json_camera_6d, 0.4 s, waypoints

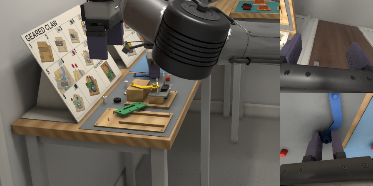R 53 -72 1703, 4 92 39, -6 -39 92, 22. L -71 -102 1011, 4 92 38, -28 38 -88, 94. Camera 605, -4 -92 -38
{"right": {"position": [0.053, -0.072, 1.703], "rotation": [-0.997, 0.066, -0.041, -0.063, -0.386, 0.920], "gripper": 0.022}, "left": {"position": [-0.071, -0.102, 1.011], "rotation": [0.960, 0.068, -0.272, -0.277, 0.379, -0.883], "gripper": 0.094}}

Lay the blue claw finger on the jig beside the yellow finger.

{"right": {"position": [0.053, -0.072, 1.703], "rotation": [-0.997, 0.065, -0.041, -0.063, -0.386, 0.920], "gripper": 0.007}, "left": {"position": [-0.071, -0.102, 1.011], "rotation": [0.960, 0.068, -0.272, -0.277, 0.379, -0.883], "gripper": 0.094}}
